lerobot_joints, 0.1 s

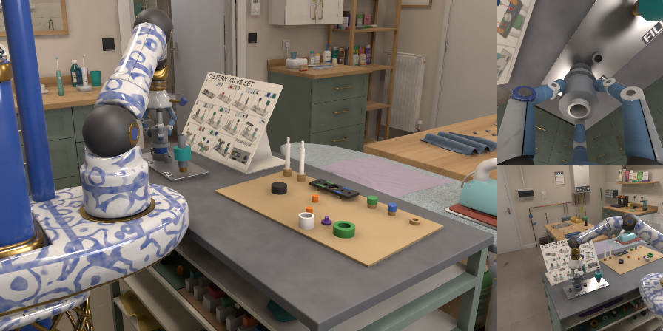R joints -42 49 26 69 -21 65 -121, 381 487 98, 1 2 -100, -99 -16 -1, 47, tips 0 -32 146, 26 15 146, -29 16 146. Torso joints 585. Base. Camera -250 -947 503, 54 78 -32, 82 -57 0
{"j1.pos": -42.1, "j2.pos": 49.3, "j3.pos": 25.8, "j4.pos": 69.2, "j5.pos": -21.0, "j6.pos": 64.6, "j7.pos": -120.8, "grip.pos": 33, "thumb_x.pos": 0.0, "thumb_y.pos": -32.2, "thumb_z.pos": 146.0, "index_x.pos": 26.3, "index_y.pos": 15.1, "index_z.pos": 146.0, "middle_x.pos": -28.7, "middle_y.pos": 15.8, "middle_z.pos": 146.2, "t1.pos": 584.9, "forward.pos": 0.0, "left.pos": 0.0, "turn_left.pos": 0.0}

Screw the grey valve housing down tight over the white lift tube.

{"j1.pos": -42.1, "j2.pos": 49.7, "j3.pos": 25.7, "j4.pos": 69.6, "j5.pos": -21.2, "j6.pos": 63.9, "j7.pos": -120.6, "grip.pos": 23, "thumb_x.pos": 0.0, "thumb_y.pos": -16.4, "thumb_z.pos": 141.0, "index_x.pos": 6.7, "index_y.pos": 4.6, "index_z.pos": 138.0, "middle_x.pos": -7.7, "middle_y.pos": 4.0, "middle_z.pos": 137.7, "t1.pos": 584.9, "forward.pos": 0.0, "left.pos": 0.0, "turn_left.pos": 0.0}
